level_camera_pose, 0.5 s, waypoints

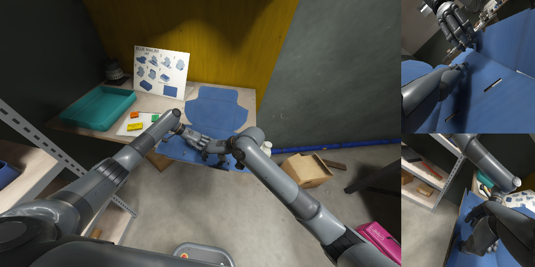R 52 555 343, -7 100 3, -91 -7 42, 46, tips 17 16 124, 26 78 125, 6 78 125, -15 78 121. L -17 642 466, 24 97 -5, -94 24 25, 28, tips 58 -103 74, 33 -142 97, 6 -154 101, -22 -144 97. Base. Head 8 48. Camera 1458, 0 74 67, 100 0 0
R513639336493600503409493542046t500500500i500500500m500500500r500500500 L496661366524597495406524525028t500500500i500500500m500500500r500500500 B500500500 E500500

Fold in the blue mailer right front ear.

R520635339493600503409493542036t500505500i499495500m500495500r500495500 L494665366516599495404517524014i499503504m500521519r500500501
